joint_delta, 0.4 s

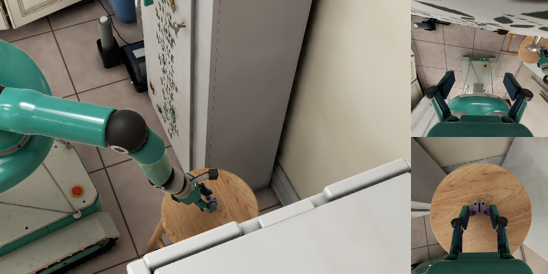R joints 43 61 103 -7 -28 155, 500 -460 505, 55 -16 -82, -29 -96 0, 42. L joints -28 45 68 -18 78 33, 537 9 901, 0 0 -100, 0 -100 0, 96. Torso joints 401. Camera 55 -1134 1994, 30 48 -82, 87 -50 3

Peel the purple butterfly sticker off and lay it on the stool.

R513544471484485503497
